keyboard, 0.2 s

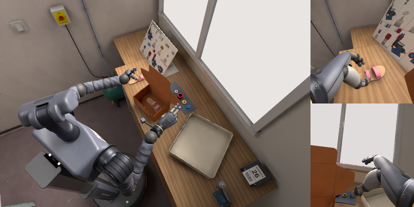R 84 970 516, 33 50 80, 69 -71 16, 96, tips 15 -12 123, 23 106 124, 6 106 125, -10 40 66, -22 39 60. L -190 1158 939, 47 84 28, 47 3 -88, 47, tips 15 -15 124, 24 -77 125, 6 -78 125, -10 -41 66, -21 -39 60. Base. Camera 1223, -2 86 50, 100 2 0

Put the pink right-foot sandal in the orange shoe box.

L> d1 f2 w1 z2 thumb 0 2 0 index 0 -2 0 middle 0 -1 0
